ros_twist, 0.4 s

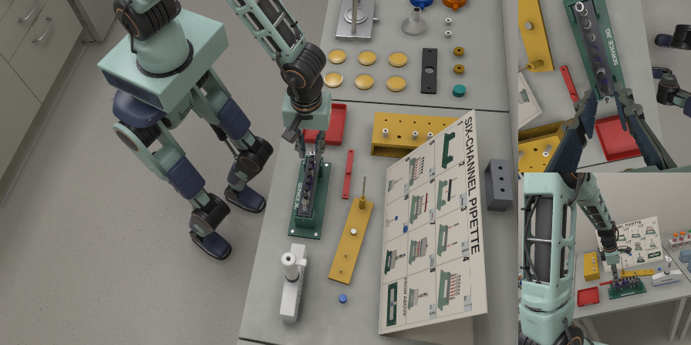R 460 -18 151, 0 1 -100, -93 -37 0, 26. Base. Camera 808 -535 1079, -38 37 -85, 83 55 -13

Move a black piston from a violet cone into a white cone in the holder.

twist: {linear: {x: -0.001, y: -0.001, z: -0.029}, angular: {x: 0.00, y: 0.00, z: 0.00}}
gripper: {position: 0.026}
cmd_vel: {linear: {x: 0.000, y: 0.000}, angular: {z: 0.000}}
